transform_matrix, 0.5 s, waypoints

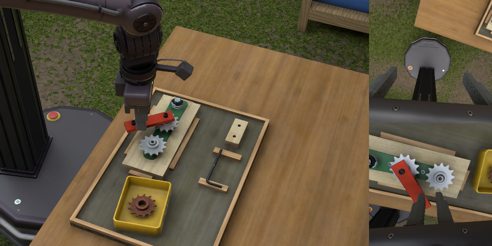R 376 -380 100, 0 0 -100, 9 -100 0, 17. L 307 -9 314, 0 0 -100, 0 -100 0, 110. Camera 566 -1182 956, -9 68 -72, 99 14 1
right matrix: 0.996 0.094 0.005 0.376 0.094 -0.996 0.000 -0.380 0.004 0.001 -1.000 0.100; gripper: 0.017
left matrix: 1.000 0.000 -0.003 0.307 0.000 -1.000 0.002 -0.009 -0.003 -0.002 -1.000 0.314; gripper: 0.110

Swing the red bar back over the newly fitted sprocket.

right matrix: 0.704 0.710 0.003 0.354 0.710 -0.704 0.003 -0.363 0.004 0.000 -1.000 0.094
left matrix: 1.000 0.000 -0.001 0.308 0.000 -1.000 0.001 -0.009 -0.001 -0.001 -1.000 0.314
